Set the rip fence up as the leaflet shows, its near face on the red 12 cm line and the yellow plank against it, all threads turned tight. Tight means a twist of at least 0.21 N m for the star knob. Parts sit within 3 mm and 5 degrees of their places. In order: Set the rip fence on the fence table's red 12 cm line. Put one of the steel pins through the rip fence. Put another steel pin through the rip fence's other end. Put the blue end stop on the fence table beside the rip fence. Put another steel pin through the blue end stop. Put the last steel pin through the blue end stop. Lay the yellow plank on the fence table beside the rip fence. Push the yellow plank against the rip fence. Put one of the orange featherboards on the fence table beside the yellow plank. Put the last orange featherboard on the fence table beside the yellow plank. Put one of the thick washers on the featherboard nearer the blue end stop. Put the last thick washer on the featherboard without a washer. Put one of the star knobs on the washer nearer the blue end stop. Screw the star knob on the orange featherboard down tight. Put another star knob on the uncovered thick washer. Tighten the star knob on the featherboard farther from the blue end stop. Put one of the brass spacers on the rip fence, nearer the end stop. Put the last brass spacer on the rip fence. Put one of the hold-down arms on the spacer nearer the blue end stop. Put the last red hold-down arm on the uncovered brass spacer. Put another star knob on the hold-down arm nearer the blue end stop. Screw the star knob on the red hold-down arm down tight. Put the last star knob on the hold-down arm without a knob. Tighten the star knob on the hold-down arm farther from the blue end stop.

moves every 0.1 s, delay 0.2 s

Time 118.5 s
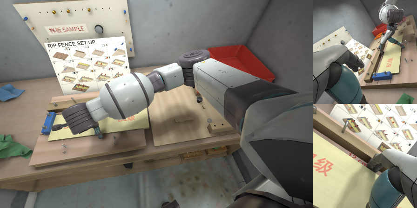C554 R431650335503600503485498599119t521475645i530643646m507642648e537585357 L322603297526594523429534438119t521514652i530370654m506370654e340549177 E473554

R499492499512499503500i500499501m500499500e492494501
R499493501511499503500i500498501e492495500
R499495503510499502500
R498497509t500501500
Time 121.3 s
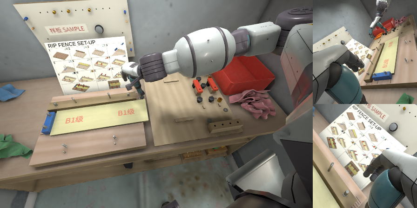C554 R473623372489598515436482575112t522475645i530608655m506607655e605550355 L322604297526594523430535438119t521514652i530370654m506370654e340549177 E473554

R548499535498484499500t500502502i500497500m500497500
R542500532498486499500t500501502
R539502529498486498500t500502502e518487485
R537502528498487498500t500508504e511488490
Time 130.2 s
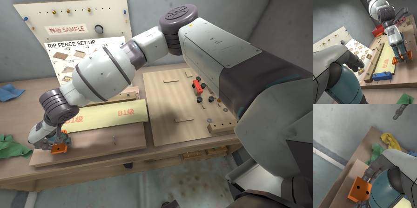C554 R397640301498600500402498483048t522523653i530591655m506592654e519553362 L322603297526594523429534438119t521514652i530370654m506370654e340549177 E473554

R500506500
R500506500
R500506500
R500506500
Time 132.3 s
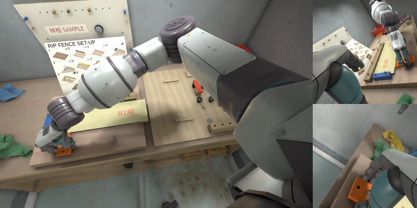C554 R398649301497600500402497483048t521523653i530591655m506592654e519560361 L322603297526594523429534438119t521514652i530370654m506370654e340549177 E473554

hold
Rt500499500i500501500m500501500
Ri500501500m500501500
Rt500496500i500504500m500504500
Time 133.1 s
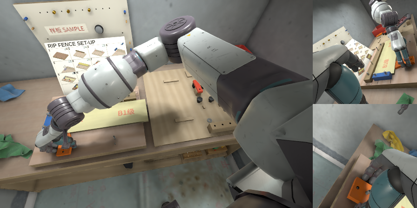C554 R398649301497600500402497483060t521517653i530598655m506598655e519560361 L322603297526594523429534438119t521514652i530370654m506370654e340549177 E473554

Rt500501500
R500496500t500503500
R500487500
R501480502t500498500i500503500m500504500
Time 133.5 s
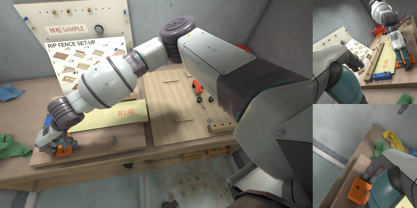C554 R398649301497600500402497483071t521511653i530602655m506602655e520560361 L322603297526594523429534438119t521514652i530370654m506370654e340549177 E473554

R506479505t500494500i500507500m500508500
R516482512t500491500i500510500m500510500
R532485524t500490500i500511500m500510500e535479511
R545486534t500489500i500510500m500510500e550475512
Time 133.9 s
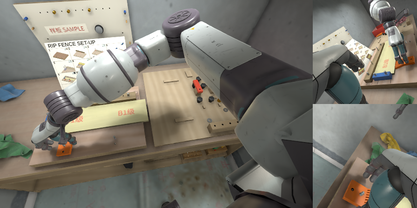C554 R400641302497600501402497482079t521508653i530607655m506608655e522555363 L322604297526594523430534438119t521514652i530370654m506370654e340549177 E473554

R551488539t500489500i500510500m500511500e559476510
R553490541t500489499i500507500m500511499e561477506
R554493540t500490498i500507499m500511499e561477502
R553493541t500493498i500508498m500508499
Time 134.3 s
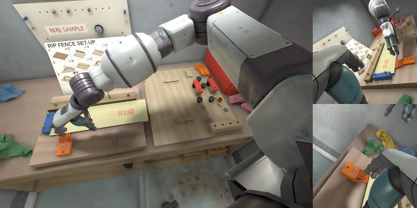C554 R415635314496600501402497483104t521496653i530620655m506620655e542546367 L322603297526594523430534438119t521514652i530370654m506370654e340549177 E473554

R553493541
R554495541
R555495541m500501500e556482488
R554495542499500498500
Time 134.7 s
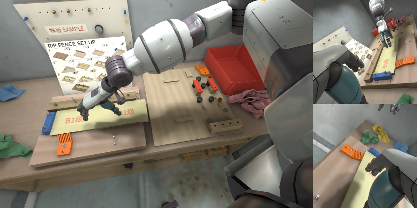C554 R441632334496600501402496483119t521485651i530630653m506631654e569538366 L322603297526594523430534438119t521514652i530370654m506370654e340549177 E473554

R554495542
R554496541e553501480
R554497541e550503478
R554497542e546505477
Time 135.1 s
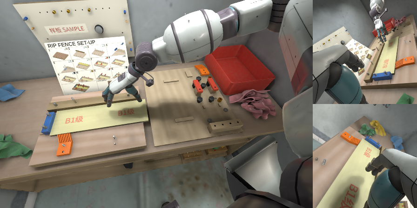C554 R464630352497600500402497483119t521485651i530631653m506632654e593533360 L322603297526594523430534438119t521514652i530370654m506370654e340549177 E473554

R554497542e542507477
R554498542e538508477
R554498542e533506478
R554497542e528504480
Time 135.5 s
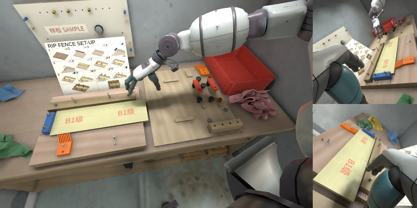C554 R484628367497600500402497483119t521485651i530631653m506632654e614535350 L322603297526594523430534438119t521514652i530370654m506370654e340549177 E473554

R554499541e524504482
R553498541e519504485
R553498541500500499500e514502488
R554500541e510502491
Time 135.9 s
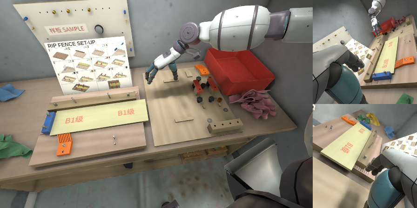C554 R511627387497600500402497483119t521485651i530631653m506632654e627538341 L322603297526594523429534438119t521514652i530370654m506370654e340549177 E473554

R553499542e507502494
R553501542e504502496
R553501541e500503500
R553499542e497501503
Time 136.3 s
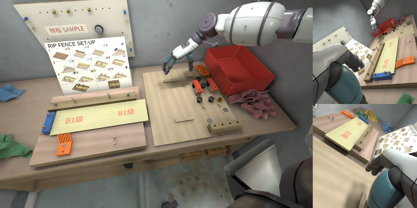C554 R534627405497600499402497482119t521485651i530631653m506632654e632539336 L322604297526594523430534438119t521514652i530370654m506370654e340549177 E473554

R553504541500500498500e493503506
R551505540e489504510
R548504538e486504512
R541507533e484506513
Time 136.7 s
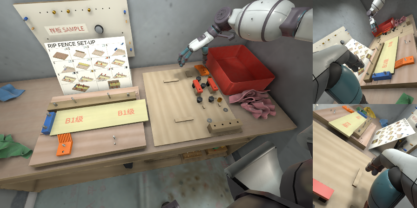C554 R557627423498600499402497482119t521485651i530631653m506632654e632541337 L322604297526594523429534438119t521514652i530370654m506370654e340549177 E473554

R529509524e485506512
R518510514
R507506506
R501502502
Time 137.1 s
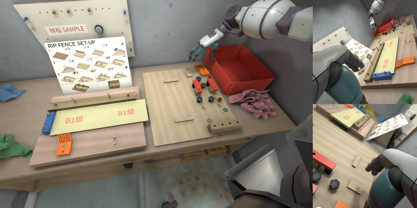C554 R573631435498600499402497482119t521485651i530631653m506632654e626543342 L322604297526594523429534438119t521514652i530370654m506370654e340549177 E473554

hold
hold
hold
R499502498
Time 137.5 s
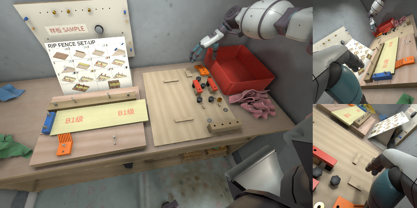C554 R574632436499600499402499482119t521485651i530631653m506632654e624544343 L322604297526594523429534438119t521514652i530370654m506370654e340549177 E473554

R498504497
R498509497
R499514499
R500517500
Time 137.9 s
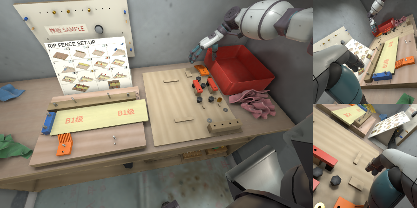C554 R573632435499600500402499482119t521485651i530631653m506632654e625544343 L322604297526594523429534438119t521514652i530370654m506370654e340549177 E473554

R500518500
R500517500500500500500
R500517500
R500516500e494503505
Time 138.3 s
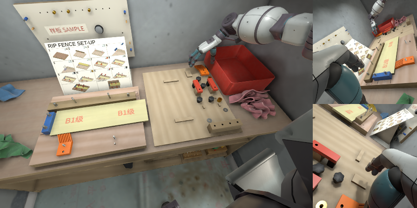C554 R573640435499600499402499482119t521485651i530631653m506632654e623547343 L322604297526594523429534438119t521514652i530370654m506370654e340549177 E473554

R500517500e494504504
R500517501
R500518500
R500517500
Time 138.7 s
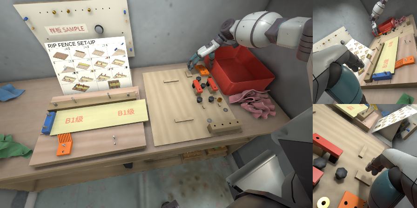C554 R573647435499600499402499482119t521485651i530631653m506632654e621549345 L322604297526594523429534438119t521514652i530370654m506370654e340549177 E473554

R501514500
R500508499
R500503499
hold
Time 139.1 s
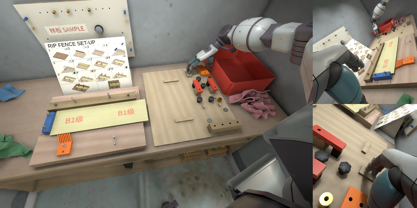C554 R573653435499600499402499482119t521485651i530631653m506632654e619553346 L322604297526594523429534438119t521514652i530370654m506370654e340549177 E473554

R500500500t500501501i500499501m500498501
Rt500504502i500496502m500495501
Rt500508502i500492501m500491500
Rt500510501i500490501m500489500
Ri500495500m500490500
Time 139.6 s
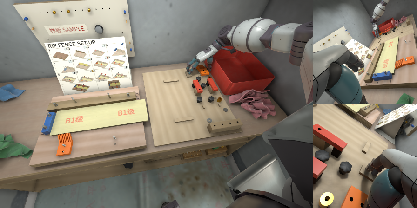C554 R573654435499600499402499482119t521486652i530629654m506630654e619553346 L322604297526594523429534438119t521514652i530370654m506370654e340549177 E473554

Rt500505500i500495500m500495500
Rt500503500i500498500m500499500
Rt500512502i500492501m500496501
Rt500519501i500488501m500493500
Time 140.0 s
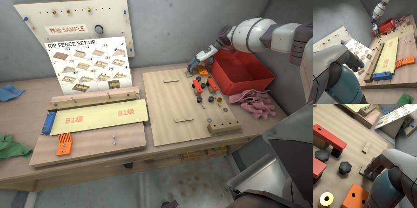C554 R573654435499600499402499482103t521496653i530619655m506619654e619553346 L322604297526594523429534438119t521514652i530370654m506370654e340549177 E473554

R501501501t501525501i500484501m500490500
R502501501t501524499i500484500m500489500
R503501501t501521496i500483498m500488499
R503501501t501521495i500483497m500484499
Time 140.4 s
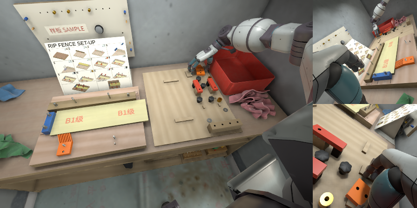C554 R573654435499600499402498482081t522511654i530610656m506615654e619553346 L322604297526594523429534438119t521514652i530370654m506370654e340549177 E473554

R502501501t502523494i500481496m500484498
R502500501t502523495i499479497m500488499
R502500501t503524494i499478496m500492499
R503500500i499478496
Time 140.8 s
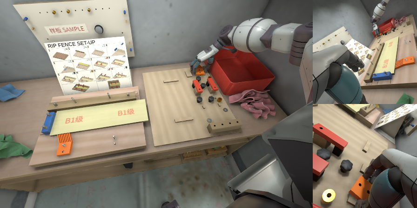C554 R575654435499600499402499482050t521526653i530598655m506595653e618554346 L322604297526594523429534438119t521514652i530370654m506370654e340549177 E473554

R503500500t504525494
R504500500
R503500501
R503500501
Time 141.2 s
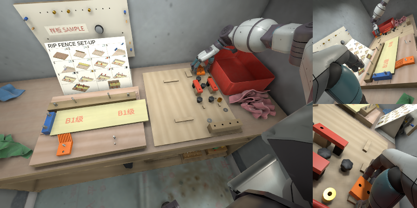C554 R576654435499600499402499482049t521525653i530597655m506593653e619554346 L322604297526594523429534438119t521514652i530370654m506370654e340549177 E473554

R503500500
R503500500
R503500500
R503501501
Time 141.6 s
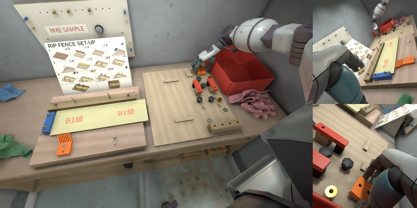C554 R577654436499600499402499482049t521525653i530597655m506593653e619554346 L322604297526594523429534438119t521514652i530370654m506370654e340549177 E473554

hold
R501500500
hold
hold
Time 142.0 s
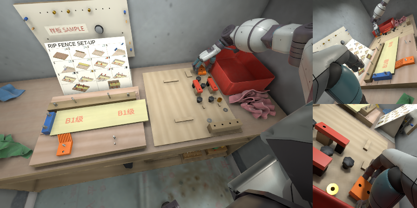C554 R578654436499600499402499482049t521525653i530597655m506593653e618554346 L322604297526594523429534438119t521514652i530370654m506370654e340549177 E473554

hold
R500489500t505526494
R498479499e507487498
R492476495e510484496
R482480489e512488494
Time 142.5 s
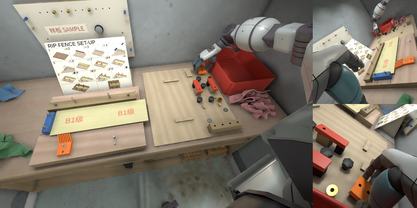C554 R578653436499600499402499482049t521525653i530597655m506593654e619553345 L322604297526594522430534438119t521514652i530370654m506370654e340549177 E473554

R467484479500498500500e514488491
R454486471e515488490
R447488464499498501500e513489490
R446490461499498501500e511492491
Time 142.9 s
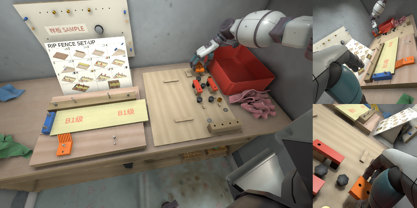C554 R568643429499600499402499481049t522525653i530597655m506593654e624547342 L322603297526594523430534438119t521514652i530370654m506370654e340549177 E473554

R446491460500498501500e508494494
R447493459500498501500e506495495
R448493458499498501500e502496499
R448494457499497501500e498496502
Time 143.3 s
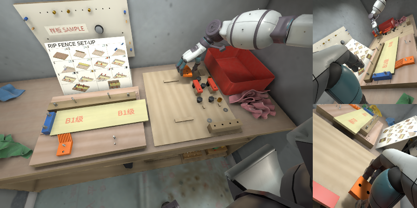C554 R545639413499600500402499478049t522525653i530597655m506593654e629543339 L322604297526594522430534438119t521514652i530370654m506370654e340549177 E473554

R449495455e496497503
R449493456500498501500e494496505
R451496454500498501500e492497507
R452498453499497501500m500493498e488498510
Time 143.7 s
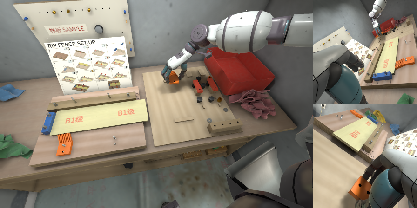C554 R523636394499600499403499475049t522525653i530597655m506593654e629541339 L322603297526594523429534438119t521514652i530370654m506370654e340549177 E473554

R452495454e486496511
R453497452500498501500e481496514
R454499450500498500500e478496516
R454498450500497501500e475495517
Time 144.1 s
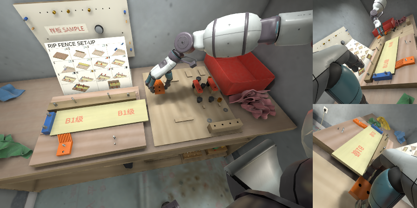C554 R504635376499600499404499472049t522525653i530597655m506592653e624539343 L322603297526594523429534438119t521514652i530370654m506370654e340549177 E473554

R455498450e471494518
R457500449499498501500e465494520
R458501448499498500500e461494521
R458500448500498500500e457493521
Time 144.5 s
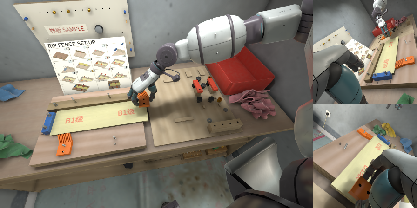C554 R482634352499600499405499469049t522525653i530597655m505592653e612537351 L322603297526594523429534438119t521514652i530370654m506370654e340549177 E473554

R459501446500497501500e453496519
R462503446
R466505449500498501500
R471508455
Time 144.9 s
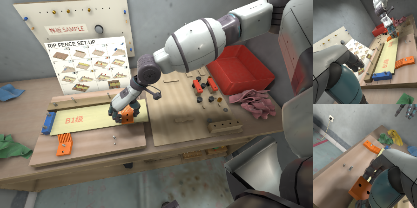C554 R465635329499600499406499466049t522525653i530597655m505592653e593534360 L322604297526594523429534438119t521514652i530370654m506370654e340549177 E473554

R479510467499499501500
R487509480499499501500
R495508491
R499506497
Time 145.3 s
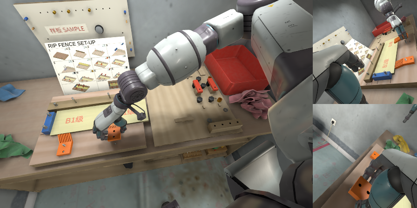C554 R454638312499600499407498464049t522525653i530597655m505592653e576541365 L322604297526594522430534438119t521514652i530370654m506370654e340549177 E473554

hold
hold
R500500501
Re498497501
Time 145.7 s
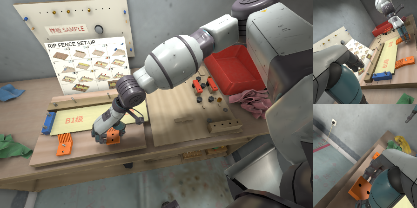C554 R453640310498600498407498463049t522525653i530597655m505592653e574544366 L322604297526594523429534438119t521514652i530370654m506370654e340549177 E473554

hold
hold
hold
R500502500501499502500
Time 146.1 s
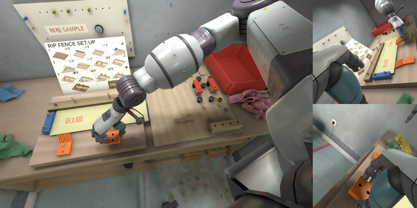C554 R453640310498600498407498463049t522525653i530597655m505592653e574543365 L322603297526594522429534438119t521514652i530370654m506370654e340549177 E473554

R501505499502498504500
R501506499502499504500
R501506500
R500505501500500501500
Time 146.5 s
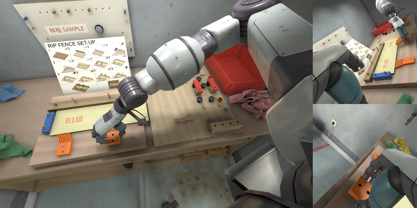C554 R453641310495600500408495462049t522525653i530597655m505592653e575544365 L322603297526594523430534438119t521514652i530370654m506370654e340549177 E473554

R499505500
R500500500
hold
hold
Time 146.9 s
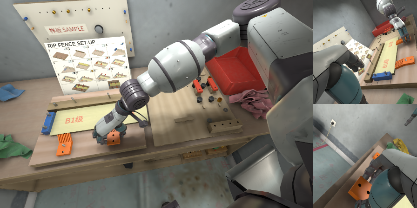C554 R453643310493600500408494462049t523525653i530596655m506592653e576547365 L322603297526594523429534438119t521514652i530370654m506370654e340549177 E473554

hold
hold
Rt502526494m501493498
hold
hold
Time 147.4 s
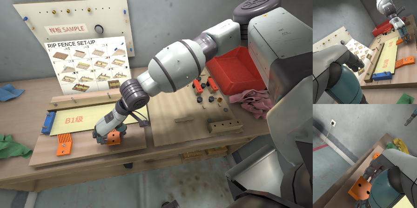C554 R453642310493600500408494462049t523525653i530596655m505592653e576547365 L322603297526594523429534438119t521514652i530370654m506370654e340549177 E473554

R499499500500499500500
R499500500499499500500
R499502500498499500500
R499505500
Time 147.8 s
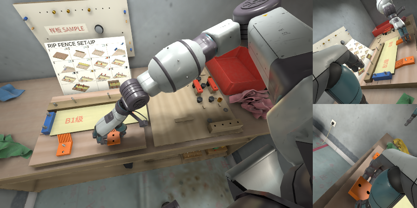C554 R453642310493600500408494461049t522525653i530596655m506592653e576546365 L322603297526594523429534438119t521514652i530370654m506370654e340549177 E473554

R500506500
R500506500
R500505500
R500505500
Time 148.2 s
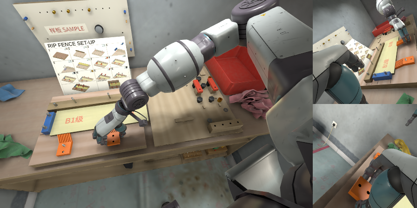C554 R452644310493600498408493461049t522525653i530596655m506592653e575547365 L322603297526594523429534438119t521514652i530370654m506370654e340549177 E473554

R500506500
R500506500
R500505500
R500505500
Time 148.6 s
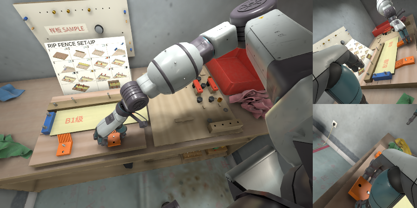C554 R452647310493600498408493461049t522525653i530596655m506592653e575548365 L322603297526594523429534438119t521514652i530370654m506370654e340549177 E473554

R501505500
R500500500t504525495i499480497
hold
R500500500t504526494m500492497
